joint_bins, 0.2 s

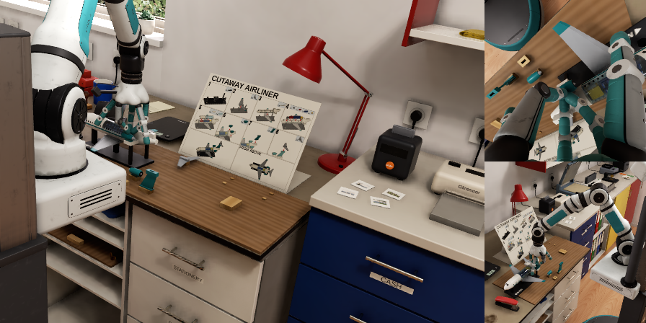R joints -32 29 105 0 46 27, 506 273 131, 0 0 -100, 100 8 0, 0, tips 0 -8 143, 99 -32 140, 5 4 142, -7 7 144, -98 -32 141. Torso joints 619. Base. Camera -449 -786 661, 77 51 -39, 60 -79 13

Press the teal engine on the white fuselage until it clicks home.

129 123 127 128 133 127 55 128 118 130 132 126 124 133 135 130 122 136 130 122 126 124 128 128 128 128
